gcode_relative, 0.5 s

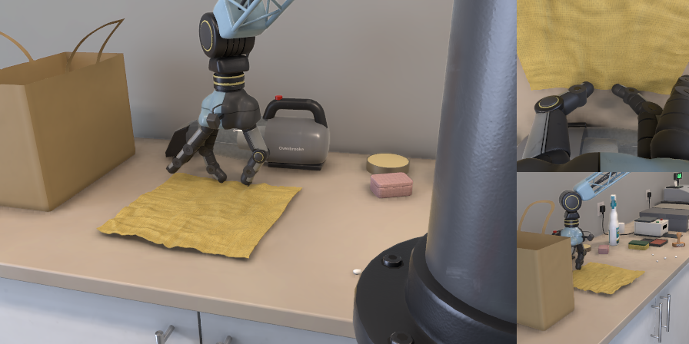R 636 708 24, 0 0 -100, -13 99 0, 32, tips 0 -28 176, 30 123 158, 0 26 178, -30 125 157. Camera -197 211 424, 82 43 -38, 46 -89 -3

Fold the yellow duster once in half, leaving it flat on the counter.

G91 G1 X0.5 Y0.1 Z1.0 A0.0 B0.0 C0.0 S21.6
M100 (thumb) 0.0 5.2 -0.3
M100 (middle) 0.0 -6.0 -0.1
